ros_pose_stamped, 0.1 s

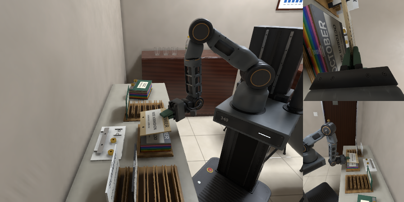R 386 -249 123, 97 -22 -13, 11 -10 99, 5. Base. Camera 908 212 569, -61 -64 -46, -72 70 -1
pose: {position: {x: 0.3857, y: -0.2489, z: 0.1230}, orientation: {x: 0.606, y: 0.445, z: 0.429, w: 0.500}}
gripper: {position: 0.0048}
base: {forward: 0.0000, left: 0.0000, turn_left: 0.000}

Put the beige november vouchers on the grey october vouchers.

pose: {position: {x: 0.3857, y: -0.2489, z: 0.1179}, orientation: {x: 0.606, y: 0.445, z: 0.429, w: 0.501}}
gripper: {position: 0.0000}
